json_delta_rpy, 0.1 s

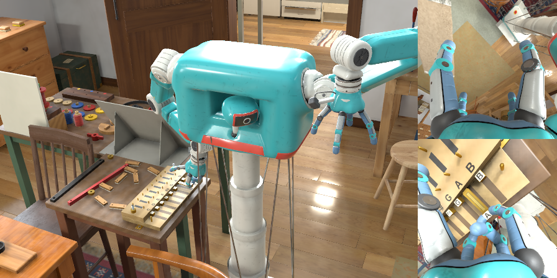R -25 -254 44, -1 -31 -95, 2 95 -31, 67, tips 0 -98 106, 12 0 124, 0 -17 79, -10 0 122. L 269 379 559, 0 0 -100, 1 -100 0, 126, tips 0 73 123, 73 0 123, 0 -73 123, -73 0 123. Base. Camera 1318 573 1162, -76 -41 -50, -45 89 -6

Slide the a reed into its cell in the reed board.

{}
